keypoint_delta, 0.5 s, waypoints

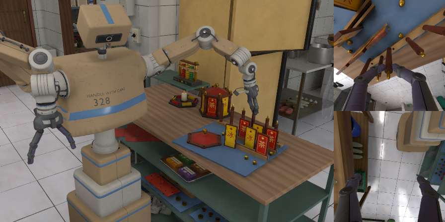R -372 547 955, 0 100 0, 74 0 68, 126, tips 0 -74 146, 0 74 147. L 448 630 1533, 25 97 4, -15 0 99, 11, tips 0 13 145, 0 -15 146. Base. Camera 790, 0 38 92, 100 -1 0

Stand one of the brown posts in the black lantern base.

R499500501501500500501499500 L423471558500499490497500512t500481491i500528486 B500500500
